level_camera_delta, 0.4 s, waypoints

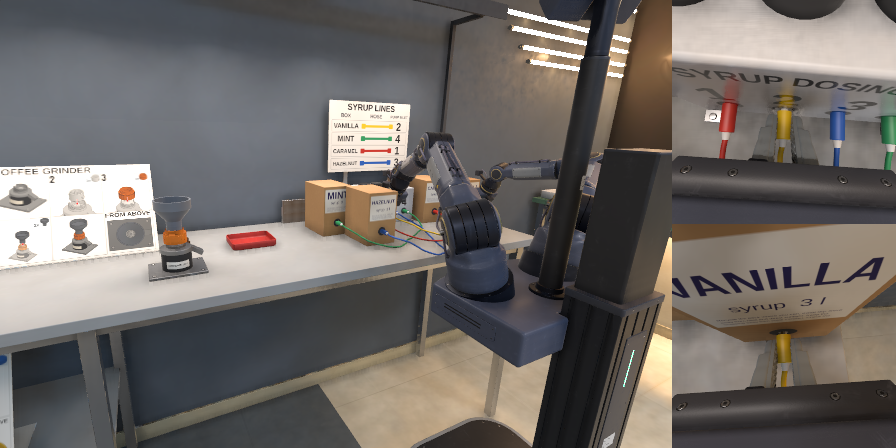R 617 355 1600, -25 83 50, 89 0 45, 14. L 215 354 1514, -25 84 48, 89 0 46, 14. Base. Camera 1293, 1 26 96, 100 -3 0

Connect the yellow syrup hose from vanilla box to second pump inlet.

R494503509502499501486 L494506510502500501487 B501500500
